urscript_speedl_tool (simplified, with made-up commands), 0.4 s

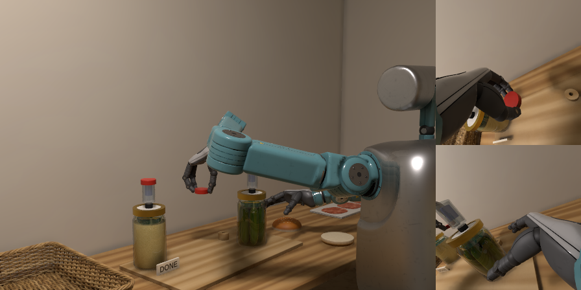R 184 414 1606, -78 34 -53, -56 0 83, 96, tips 16 -12 123, 21 104 125, 4 106 126. L -51 322 1497, -1 100 0, 90 1 -45, 36, tips 15 -20 124, 22 -71 126, 4 -71 125. Base. Camera 529, 0 13 99, 100 1 0

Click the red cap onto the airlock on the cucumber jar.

right: speedl(in_tool([0.000, 0.000, 0.000, 0.00, 0.00, 0.00]), a=5)
right: rq_move(0)
right: set_thumb([0.000, 0.000, 0.000])
right: set_index([0.000, 0.000, 0.000])
right: set_middle([0.000, 0.000, 0.000])
left: speedl(in_tool([0.142, 0.135, -0.137, 0.00, 0.01, -0.02]), a=5)
left: rq_move(198)
left: set_thumb([0.000, 0.000, 0.000])
left: set_index([0.000, 0.000, 0.000])
left: set_middle([0.000, 0.000, 0.000])
set_base([0.000, 0.000, 0.000])
